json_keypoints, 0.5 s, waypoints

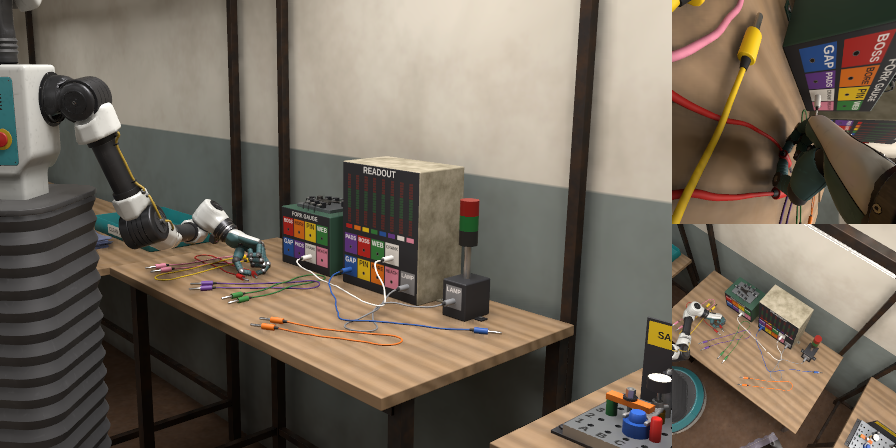R 304 -503 851, -58 -26 -77, 41 -91 0, 2, tips 18 34 105, 18 59 107, 6 43 69, -10 40 61, -21 40 55. Base. Camera -1683 -1012 1435, 97 14 -21, 14 -99 0
{"arm": {"points": [374.4, -471.3, 943.0, 299.8, -492.9, 850.8, 308.9, -513.1, 850.9], "thumb": [18.2, 34.0, 105.3], "index": [18.4, 59.0, 107.1], "middle": [6.0, 43.3, 69.0], "ring": [-9.5, 40.0, 61.1], "little": [-20.8, 39.9, 55.0]}, "base": [0.0, 0.0, 0.000]}

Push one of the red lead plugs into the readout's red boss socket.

{"arm": {"points": [372.6, -464.8, 985.6, 305.7, -502.3, 892.7, 317.7, -518.3, 892.7], "thumb": [18.1, 40.1, 103.2], "index": [19.5, 51.1, 104.1], "middle": [6.0, 43.3, 64.0], "ring": [-9.5, 40.0, 58.1], "little": [-21.1, 40.7, 51.7]}, "base": [-0.1, -0.2, 0.000]}
